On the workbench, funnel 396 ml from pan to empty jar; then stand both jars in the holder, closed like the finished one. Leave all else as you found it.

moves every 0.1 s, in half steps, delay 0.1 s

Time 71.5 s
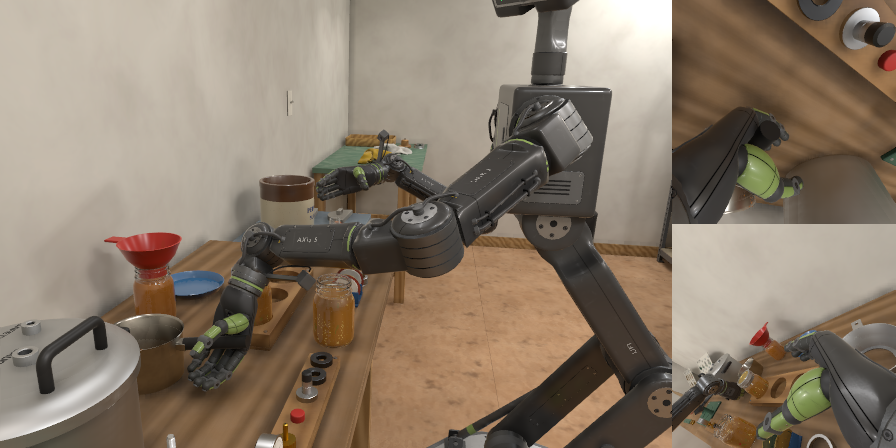C516 R506574574482516403402501518096t515488623i521606624m504606625r487607622l472604602e606601610 L451614428448526418496404472052t515487624i521420625m504420626r488419621l472418609e535562427

L532482548
L537478558e498496500
L539470562
L537458556500500500500
L524434539
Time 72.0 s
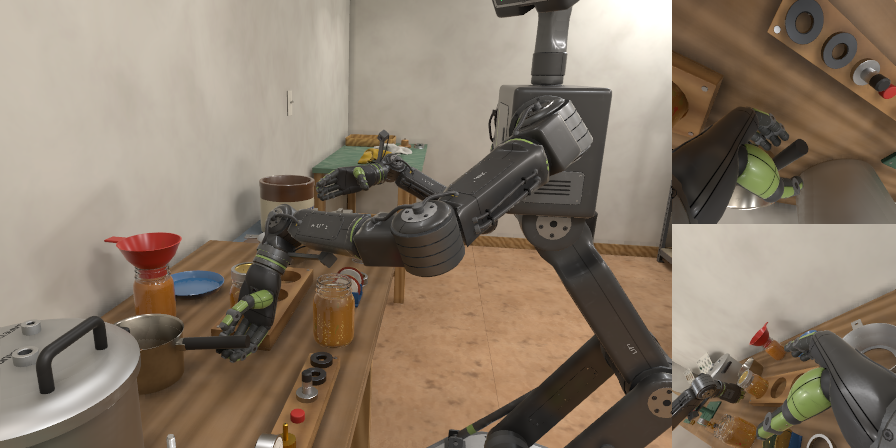C516 R506574574483516403402501518096t515488623i521606624m504606625r487607622l472604602e606602610 L460608442448526419496404472052t515487624i521420625m504420626r488419621l472418609e535561427

L511410519
L504408506
L502418502
L500438500
L500456500
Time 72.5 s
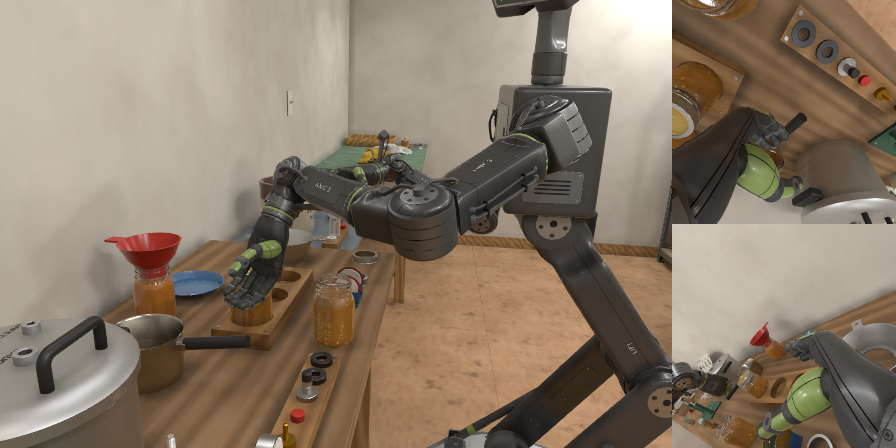C516 R506574574483516403402501518096t515488623i521606624m504606625r487607622l472604602e606602610 L463587446448526419496404472052t515487624i521420625m504420626r488419621l472418609e533555426

L502476500
hold
hold
hold
hold
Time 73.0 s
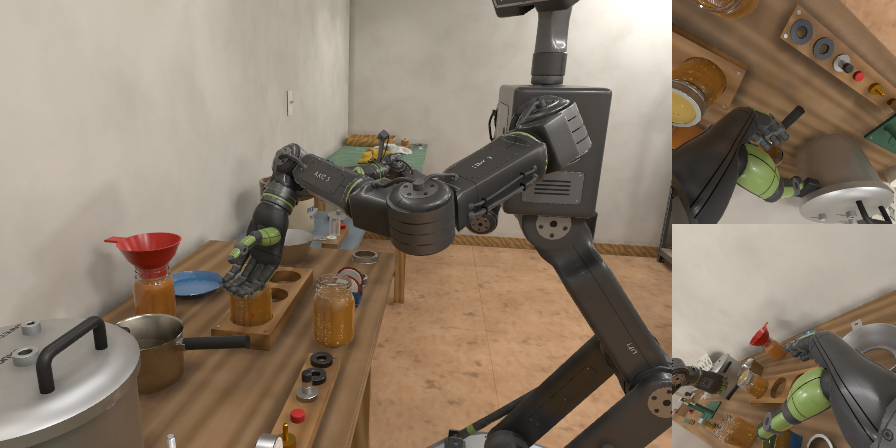C516 R506574574482516403402501518096t515488623i521606624m504606625r487607622l472604602e606602610 L463583446448526419496404472052t515487624i521420625m504420626r488419621l472418609e532553425

hold
L502500500
hold
hold
hold
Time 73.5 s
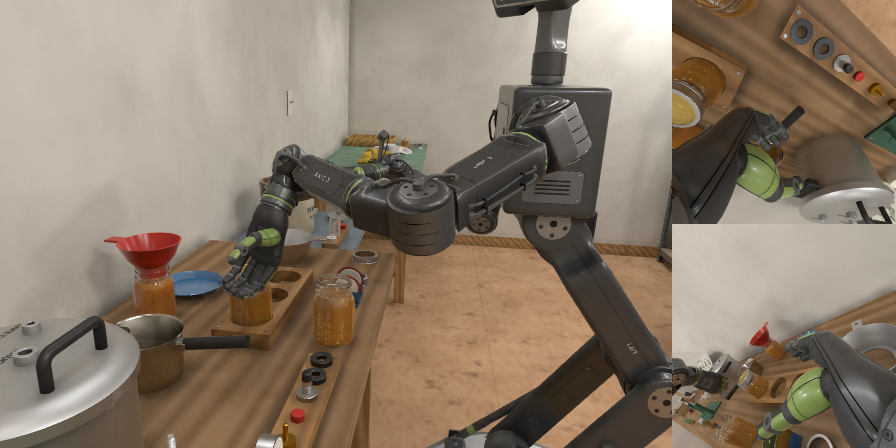C516 R506574574482516403402501518096t515488623i521606624m504606625r487607622l472604602e606602610 L463584446448526419496404472052t515487624i521420625m504420626r488419621l472418609e532553425

Lt500501500i500498501
Lt500506501i500492502m500496501r500506499l500501500
Lt500515501i501484501m500487501r500526487l502517498
Lt500521499i502483499m501479500r501537468l506538483
Lt500518497i502484497m502480498r502530453l506540461
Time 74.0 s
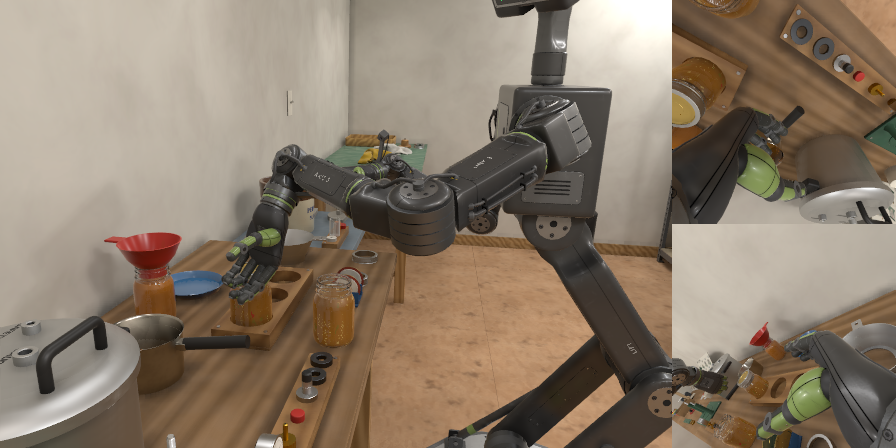C516 R506574574482516403402501518096t515488623i521606624m504606625r487607622l472604602e606602610 L463584446448526419496404472074t515498626i522407627m504411627r488439613l474430608e532553425

Lm502487499r502514464l503522457
Lt500505499m501494499r501503483l500504473
Ll500499489
Lr500499495l501499495
Ll501500497
